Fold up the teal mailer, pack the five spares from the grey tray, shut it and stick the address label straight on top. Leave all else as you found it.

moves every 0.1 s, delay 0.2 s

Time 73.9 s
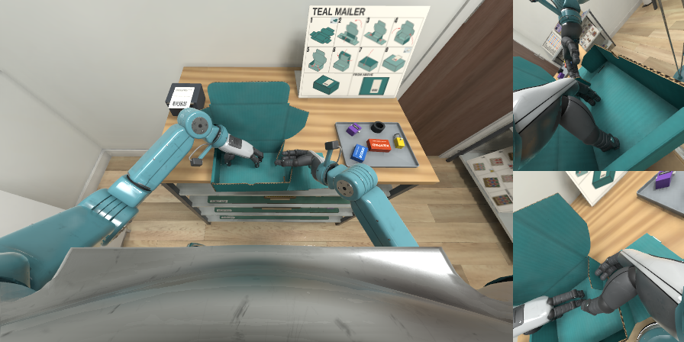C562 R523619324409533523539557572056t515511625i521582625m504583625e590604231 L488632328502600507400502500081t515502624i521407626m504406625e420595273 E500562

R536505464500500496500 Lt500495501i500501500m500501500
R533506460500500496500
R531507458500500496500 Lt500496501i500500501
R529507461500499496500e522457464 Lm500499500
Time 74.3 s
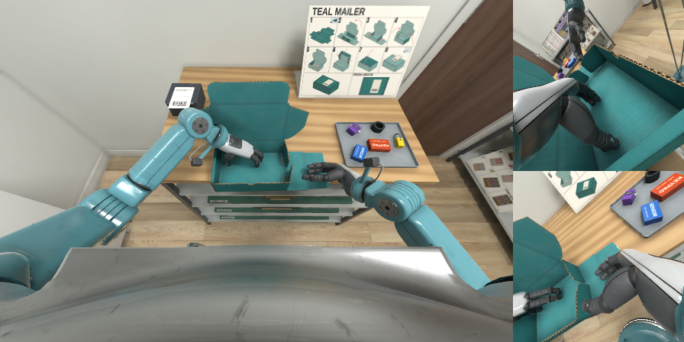C562 R541620310411539523543556571056t515511625i521582625m504583625e606592216 L489632327501600507400501500081t515502624i521407625m504406625e420595273 E500562

R518504477e514471481 Lt500497500m500499500
R506502493499500499500e505490495
Lt500495500i500501500
hold
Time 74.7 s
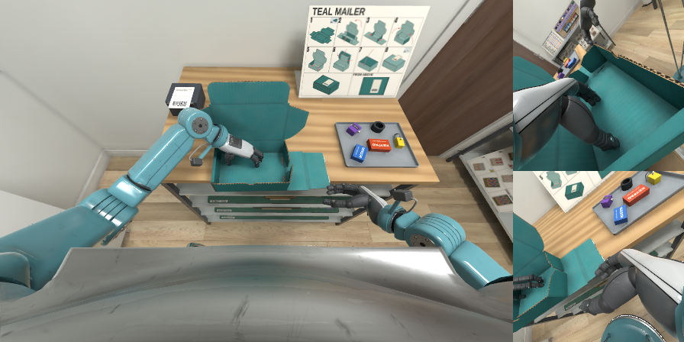C562 R553622295413543523545554571056t515511625i521582625m504583625e614576201 L489632328501600507400501500080t515502624i521407626m504406625e420595273 E500562

R498500504500499500500 Lt500496501i500501500
R487498517498495500500 Lt500497501i500501500
R475495531495492500500 Li501500500
R468494534495492500500
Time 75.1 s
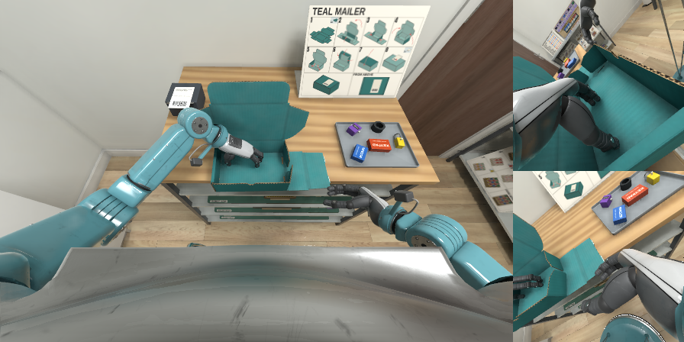C562 R553622295413544522545554571056t515511625i521582625m504583625e615576202 L489632327501600507400501500081t515502624i521407625m504406625e420595273 E500562

R464495527496493500500 Li500499500
R460497516 Lt500497500
R457499509499499500500
R456500506
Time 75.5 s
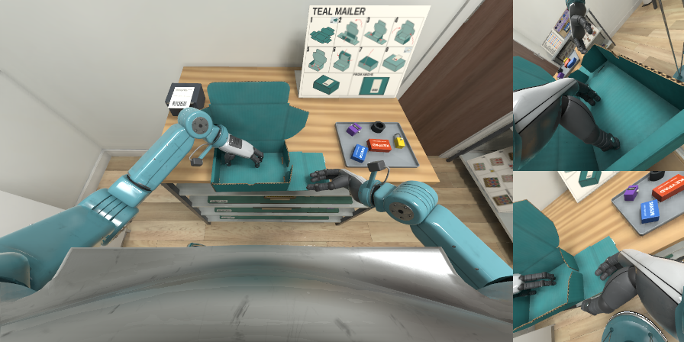C562 R540620306411545510537558572056t515511625i521582625m504583625e612588222 L489632327501600507400501500081t515502624i521407625m504406625e420595273 E500562

R457500504 L498512499
R460500493
R468500485
R499500497
